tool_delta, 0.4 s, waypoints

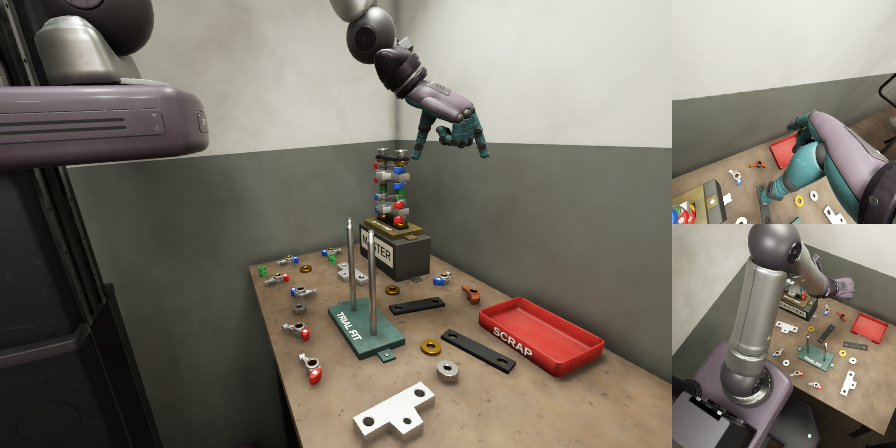R 203 59 569, 15 94 30, 90 -1 -43, 72, tips 15 -12 123, 15 105 124, 6 43 75, -10 40 66, -21 39 60. Base. Camera 372, -2 30 95, 100 6 0

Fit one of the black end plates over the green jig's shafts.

R497499506499500502501t500500500i500500501m500501500r500500500l500500500
